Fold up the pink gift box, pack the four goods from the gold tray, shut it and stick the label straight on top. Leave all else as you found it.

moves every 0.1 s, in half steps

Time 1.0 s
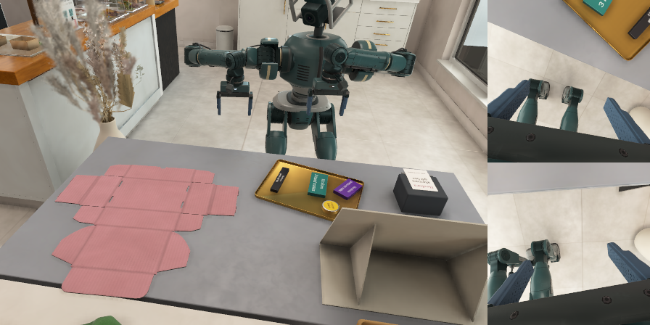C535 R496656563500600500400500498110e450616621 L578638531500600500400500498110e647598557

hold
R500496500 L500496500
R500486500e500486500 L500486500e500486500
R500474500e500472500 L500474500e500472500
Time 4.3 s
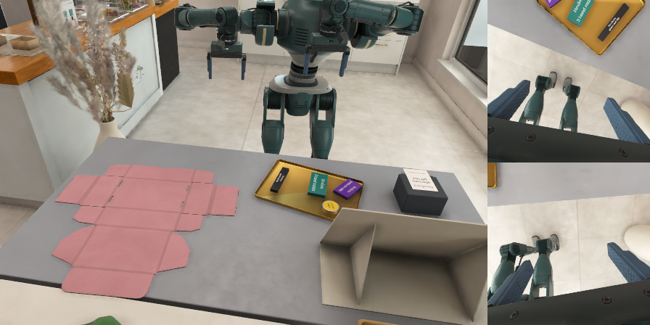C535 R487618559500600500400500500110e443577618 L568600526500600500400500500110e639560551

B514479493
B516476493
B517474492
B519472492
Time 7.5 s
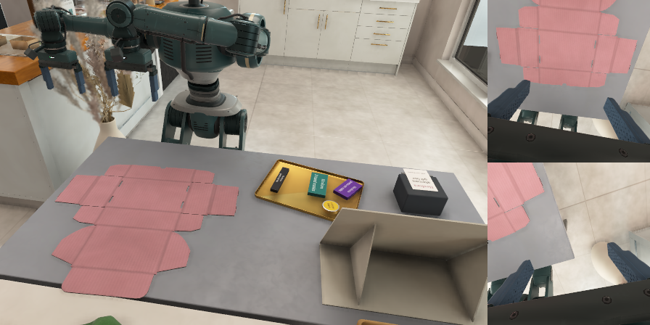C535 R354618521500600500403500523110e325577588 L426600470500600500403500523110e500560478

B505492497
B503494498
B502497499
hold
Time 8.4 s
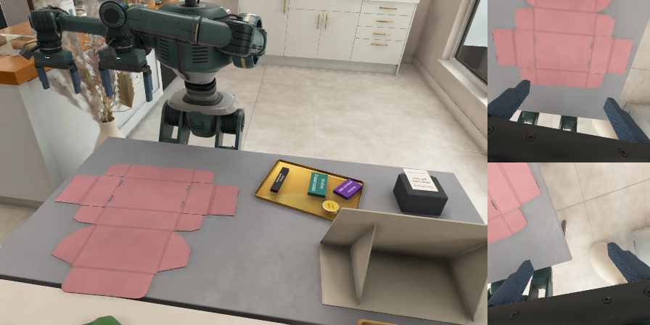C535 R352618521500600500403500523110e322577588 L423600470500600500403500524110e497560477

R521526483500498500493 L528536509500498500493
R541554466500496497486 L556574515500496503486
R550564458500494497500 L569588515502494504500
R549562459500494497489 L567586518502494504491
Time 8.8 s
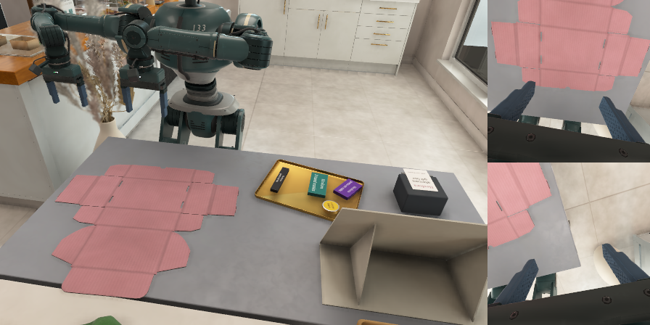C535 R360629514502600500402502520092e322574580 L435615473498600500402498520092e509567474

R546562462498494496500 L564586521500494503500
R547562461498494496493 L564584518502494501493
R549562462497494498500e511490426 L565584517502494501500
R549562462497494498493e514492425 L567584518500494503493
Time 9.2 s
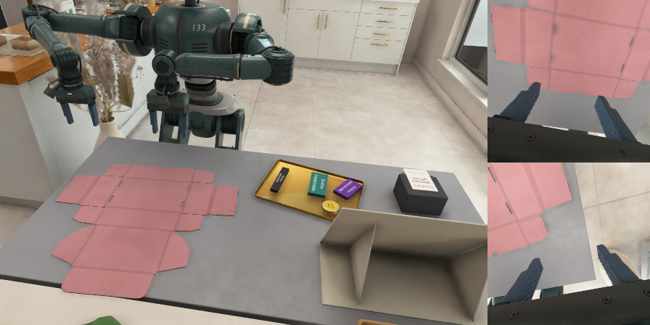C535 R371643506504600500401504516077e323571565 L449634477496600500401496516078e525577474

R547562461498494496500e518500423 L565584520500496503500
R547560461498496496493 L564584518502496501493
R547562461498496496500 L565586517503494502500
R547562461500494497493 L565584517502494504493
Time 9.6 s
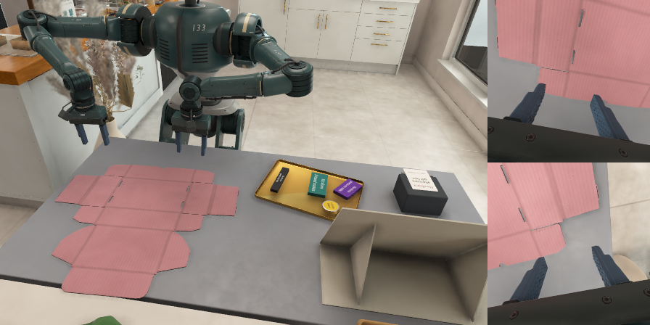C535 R380655498507600499401507513067e328573548 L462651480494600501401494512068e540587479

R549562462500494497500 L565584520500494503500
R545556464498496496500 L559576518500496503500
R527534478 L537548511
R508510493498498499500
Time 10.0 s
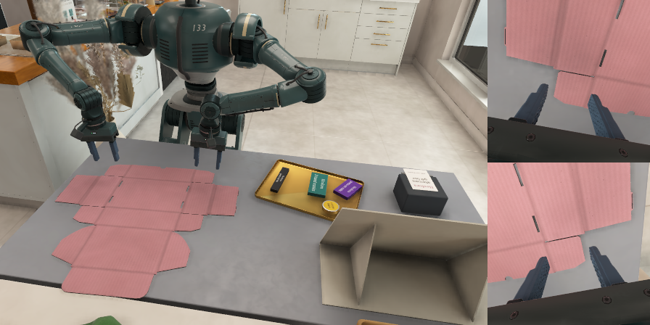C535 R389666491508600500401508509060e334578535 L474666484491600501401491509061e551593486

hold
hold
hold
L500500500
R502524501 L498524499e491504496
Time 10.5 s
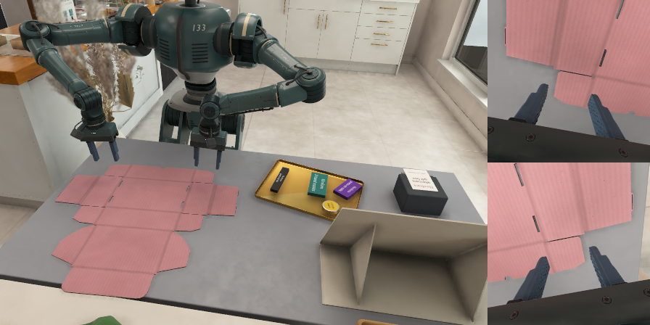C535 R389666491509600499401509509060e334578536 L474666484492600501401492509061e551593486

R505570506 L494570498500498500500
R507582508e514532478 L491582496
R505556504e515520481 L494556498
R503526500499500502500e506512492 L497528500
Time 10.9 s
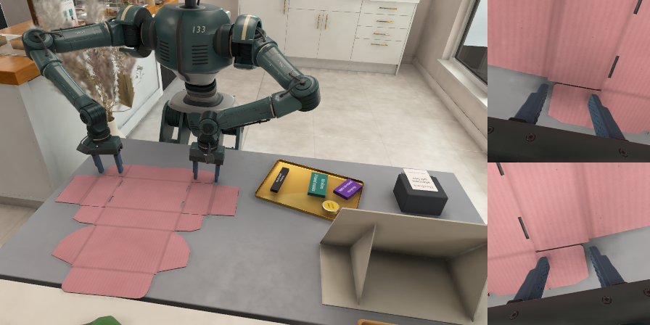C535 R390680492509600499401509509060e336585532 L472680483492600501401492508061e547600485

R502514501 L499514502
R500510500 L499512502
hold
hold
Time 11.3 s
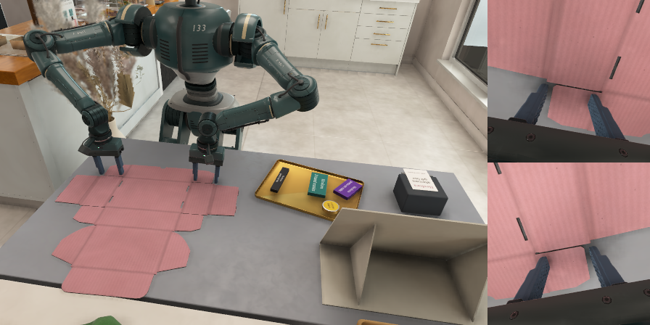C535 R391681492507600499401507509060e337585531 L472681483493600500401493508061e546600485

R510506500 L489508502
R518504499 L480504503
R521504499 L480502503
R516502499 L486502502
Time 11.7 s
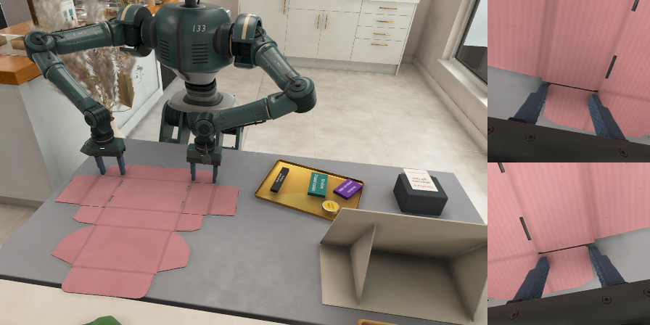C535 R392681492506600499401506509061e338585529 L471681483494600500401494508061e544600484

R512494501 L489494502
R513480500 L489482502
R520454497 L480456503
R531436496499500492500 L470434503
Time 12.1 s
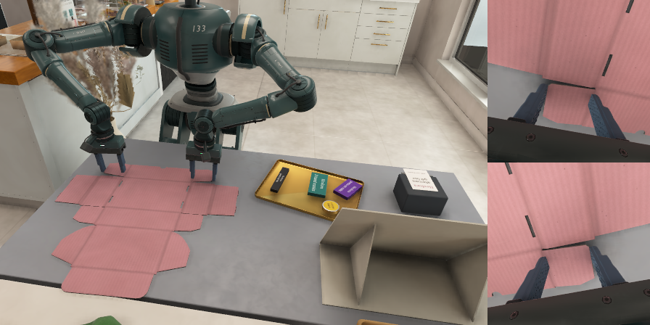C535 R393676492506600499401506509061e338583530 L470677483494600501401494508062e545599483

R548434496498498483500 L454432505502502517500
R561444496498498473500 L441442505503502530500
R569460495497500468500 L432460506503500532500
R575478494498500466500e501508498 L425478506503500532500
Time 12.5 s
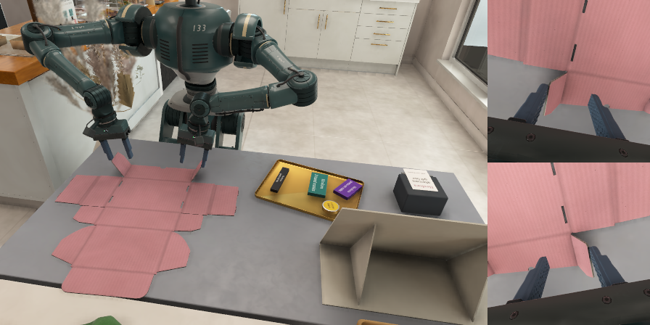C535 R403663491520598498402520509060e336579532 L460663484480598501402480508061e544595482

R575502494499500469500 L424500507504500531500
R568522494498500473500 L432522506503500525500
R551540496499500482500 L448542506502500517500
R532550497500500490500 L468554503503500510500
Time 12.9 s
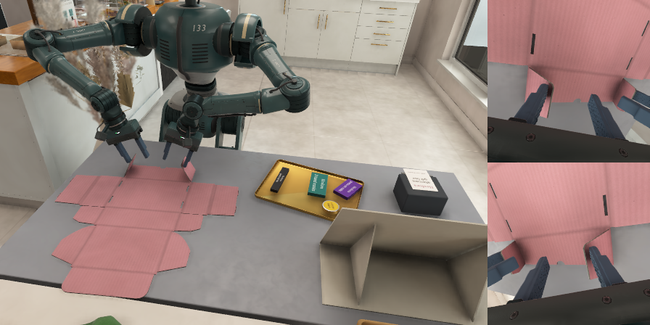C535 R417666490537593497407537508060e339585528 L445666486464593503407464508061e539601481

R521544499 L480544503
R509548502 L493546502e492518504
R500540500 L500540500
R496528499 L501528498
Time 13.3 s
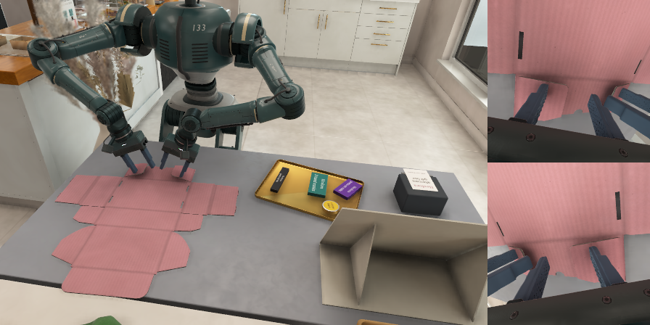C535 R420675490539592497408539508060e342590526 L443675486461592504408461508060e537605482

R496518499 L503518500
R494508501 L506508499
R482478501501498506500 L518478499499500494500
R466444502502500514500 L534444495498500486500
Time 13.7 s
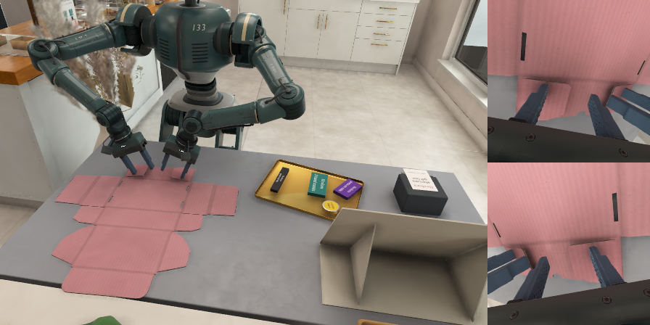C535 R418674490537593497408537508060e341589527 L445674486463593503408463508061e538605482

R458424496501500521500 L541424486499500479500
R447428484503500525500e497438500 L548430474498500473500e505466494
R444458455503500522500e510456487 L548458446498500476500e502454491
R446488429503500520500 L543488420499500479500
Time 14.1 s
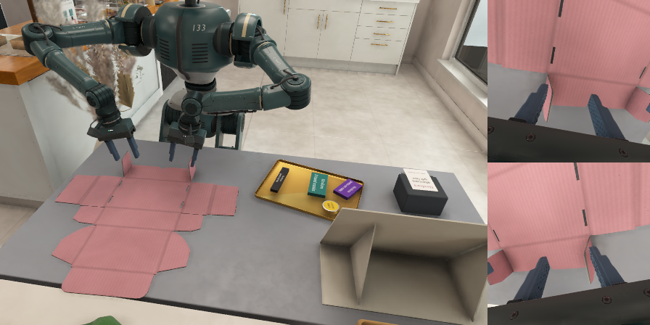C535 R407661485521598498403521509060e340578527 L455661479479598502403479508061e540594480

R446504419503500520500 L539502406499500482500
R445510413501500518500 L536510407501500483500
R450518414502500511500 L533516407498500489500
R453524416499500504500 L529526409
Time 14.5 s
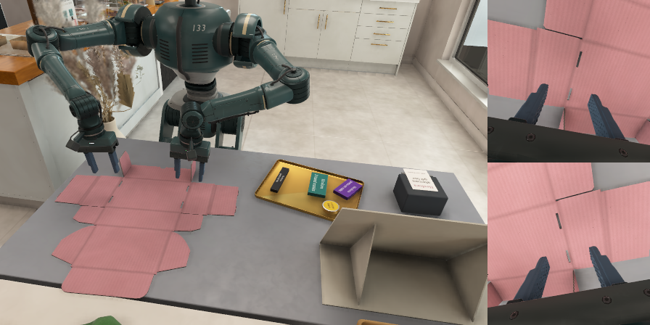C535 R395663466509600500401509509060e347580520 L463663458491600501401491508061e538591479

R455532420499500502500 L527532412
R458540423 L525538414498500499500
R471556433 L519556426
R480566447 L510566444
